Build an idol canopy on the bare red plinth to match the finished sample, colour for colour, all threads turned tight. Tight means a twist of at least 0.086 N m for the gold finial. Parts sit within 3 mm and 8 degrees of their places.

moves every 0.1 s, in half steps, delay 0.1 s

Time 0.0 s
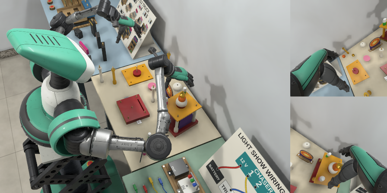C550 R535753478500600499592500539096t515488623i521606624m504606625r487607622l472604602e511738389 L479743548499600500408499460096t515512623i521394624m504394625r487393622l472396602e392738571

hold
R500490500
R500476500
R498466499
R498466499
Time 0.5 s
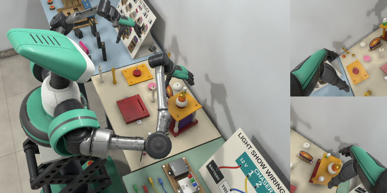C550 R535750478500600500592500539096t515488623i521606624m504606625r487607622l472604602e511737390 L479743548499600500408499460096t515512623i521394624m504394625r487393622l472396602e392738571

R500474500
R500488500
hold
hold
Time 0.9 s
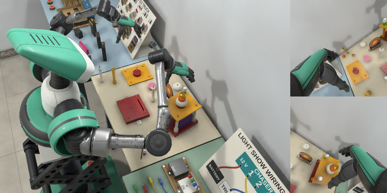C550 R535745478500600499592500539096t515488623i521606624m504606625r487607622l472604602e511735391 L479743548499600500408499460096t515512623i521394624m504394625r487393622l472396602e392738571

B499501500
B493505500
B484513500
B476520499
L486496503 B471524499
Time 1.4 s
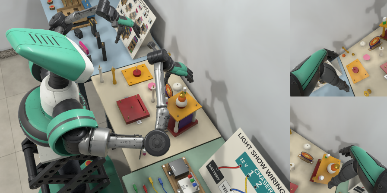C550 R532746479499600500592501539096t515488623i521606624m504606625r487607622l472604602e507735392 L476743549499600500408499460096t515512623i521394624m504394625r488393622l472396602e388739572

B470525499
B474522499
B482514499
B492506500
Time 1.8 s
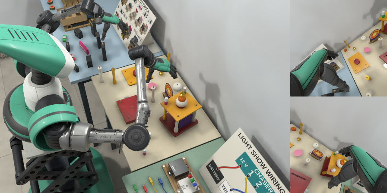C550 R514745484500600499592500539096t515488623i521606624m504606625r487607622l472604602e492735397 L459743554500600500408500461096t515512623i521394624m504394625r487393622l472396602e373738577

hold
hold
hold
hold
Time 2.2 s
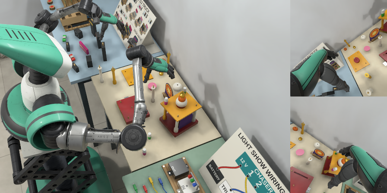C550 R514746484500600500592501539096t515488623i521606624m504606625r487607622l472604602e489735397 L458743554499600500408499461096t515512623i521394624m504394625r488393622l472396602e370738578

hold
hold
hold
hold
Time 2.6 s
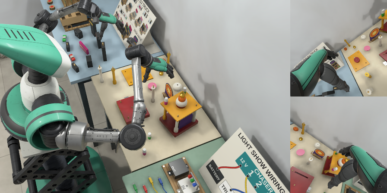C550 R513745484500600499592500539096t515488623i521606624m504606625r487607622l472604602e489735397 L457743554499600500408499461096t515512623i521394624m504394625r487393622l472396602e370738578

Rr500499500
Ri501500500m501500500r500480501l501492504
Ri502500500m502500500r501448487l503463506
Rr502436457l507439486
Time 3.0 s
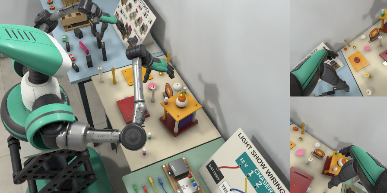C550 R513745484500600499592500539096t515488623i521606624m504606625r487602622l472603603e489735397 L457743554499600500408499461096t515512623i521394624m504394625r487393622l472396602e370738578

Ri502500500r502456447l507444457
Rr502484459l505472452
Rr501498485l501496470
Rr500500498l500501493
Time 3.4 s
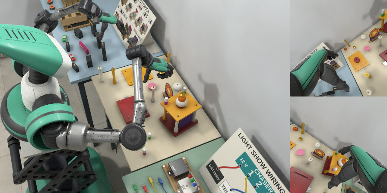C550 R513745484500600499592500539096t515488623i524605624m506606625r490540572l480538570e489735397 L457743554499600500408499461096t515512623i521394624m504394625r488393622l472396602e370738578

R499502502t500502501i500494501m500497500r500500497l500500497
R498520518500498500500t500508501i500489501m500492500l500500498
R497542537500496500500t500511501i500486501m500488500
R496560552500494500500t500512501i500488500m500488500
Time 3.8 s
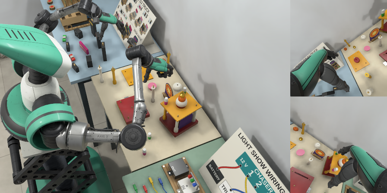C550 R513747485500600499592500539096t515490624i524599625m506603625r490540567l479539560e489735398 L457743554499600500408499461096t515512623i521394624m504394625r487393622l472396602e370738578

R496570558500494500500t500512500i500489500m500488500
R497572561501494498500t500512500i500496500m500488500
R496572560501494498500t500505500i500496500m501495500
R495572562502492501500t500505500i500498500m501496500
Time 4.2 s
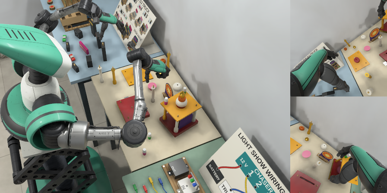C550 R512762498500600499590501544066t515506624i524585626m506588625r490540566l479539559e489740405 L457743554499600500408499461096t515512623i521394624m504394625r487393622l472396602e370738578

R495572562502492501500t500508500i500495500m500497500r500500499l500500499
R495572562501494498500t500501500i500499500m500498500l501500500
R497572563501494498500t500507500i500496500m500496500e485532548
R497572563503494499500t500498500i500501500m500501500l500500501
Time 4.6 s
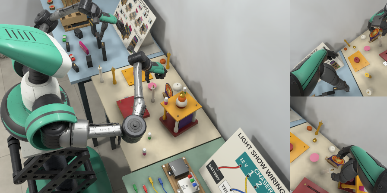C550 R511778511500600499588501548055t515513624i524582626m506583625r490540566l479539559e487746415 L457743554499600500408499461096t515512623i521394624m504394625r487393622l472396602e370738578

R495572562503494499500m500501500
R494568557503494499500
R496560552503494499500t500498500
R499550538
